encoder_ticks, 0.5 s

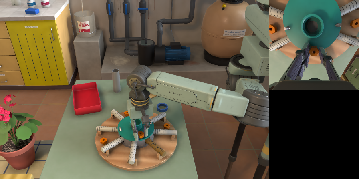R joints -82 110 82 103 69 93 -129, 651 216 90, 0 0 -100, -96 -27 0, 26. Torso joints 608. Base. Camera 626 929 775, 5 -83 -56, -100 -4 -2
1117,3298,2979,3220,2828,3107,583,26,608,0,0,2048

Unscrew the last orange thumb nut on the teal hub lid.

1112,3346,3015,3219,2793,3064,178,41,608,0,0,2048
